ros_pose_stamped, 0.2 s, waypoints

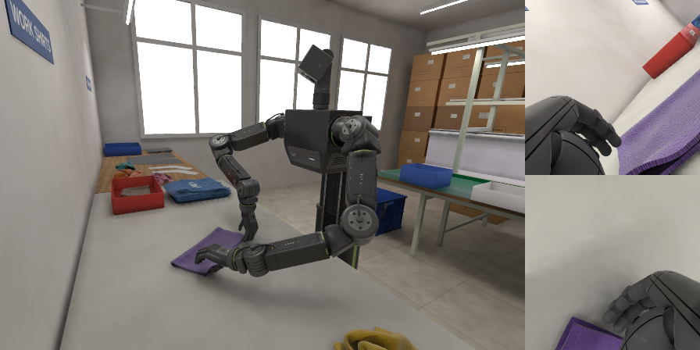R 347 -73 35, 24 -57 -79, -32 72 -62, 30, tips 12 18 105, 18 61 105, 3 60 105, -11 61 102, -23 63 92. L 543 69 33, 34 -51 -79, -44 66 -61, 34, tips 12 -16 104, 18 -63 105, 4 -63 105, -11 -64 102, -23 -65 92. Base. Camera 761 780 514, -49 -84 -24, -87 50 3
right_pose: {position: {x: 0.3465, y: -0.0733, z: 0.0347}, orientation: {x: -0.194, y: 0.926, z: -0.319, w: 0.065}}
right_gripper: {position: 0.0295}
right_thumb: {thumb_x: 0.0124, thumb_y: 0.0184, thumb_z: 0.1046}
right_index: {index_x: 0.0180, index_y: 0.0606, index_z: 0.1053}
right_middle: {middle_x: 0.0032, middle_y: 0.0605, middle_z: 0.1051}
right_ring: {ring_x: -0.0107, ring_y: 0.0608, ring_z: 0.1022}
right_little: {little_x: -0.0233, little_y: 0.0628, little_z: 0.0920}
left_pose: {position: {x: 0.5426, y: 0.0691, z: 0.0335}, orientation: {x: -0.273, y: 0.906, z: -0.310, w: 0.095}}
left_gripper: {position: 0.0341}
left_thumb: {thumb_x: 0.0125, thumb_y: -0.0160, thumb_z: 0.1041}
left_index: {index_x: 0.0179, index_y: -0.0626, index_z: 0.1049}
left_middle: {middle_x: 0.0035, middle_y: -0.0629, middle_z: 0.1053}
left_ring: {ring_x: -0.0105, ring_y: -0.0636, ring_z: 0.1022}
left_little: {little_x: -0.0235, little_y: -0.0650, little_z: 0.0917}
base: {forward: 0.0000, left: 0.0000, turn_left: 0.000}

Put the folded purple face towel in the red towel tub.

right_pose: {position: {x: 0.3442, y: -0.0675, z: 0.0613}, orientation: {x: -0.194, y: 0.926, z: -0.318, w: 0.065}}
right_gripper: {position: 0.0292}
right_thumb: {thumb_x: 0.0125, thumb_y: 0.0181, thumb_z: 0.1046}
right_index: {index_x: 0.0179, index_y: 0.0607, index_z: 0.1053}
right_middle: {middle_x: 0.0033, middle_y: 0.0606, middle_z: 0.1050}
right_ring: {ring_x: -0.0106, ring_y: 0.0609, ring_z: 0.1022}
right_little: {little_x: -0.0234, little_y: 0.0630, little_z: 0.0920}
left_pose: {position: {x: 0.5384, y: 0.0765, z: 0.0601}, orientation: {x: -0.273, y: 0.906, z: -0.310, w: 0.095}}
left_gripper: {position: 0.0337}
left_thumb: {thumb_x: 0.0126, thumb_y: -0.0158, thumb_z: 0.1041}
left_index: {index_x: 0.0178, index_y: -0.0627, index_z: 0.1049}
left_middle: {middle_x: 0.0035, middle_y: -0.0628, middle_z: 0.1053}
left_little: {little_x: -0.0235, little_y: -0.0652, little_z: 0.0917}
base: {forward: 0.0008, left: -0.0002, turn_left: 0.000}
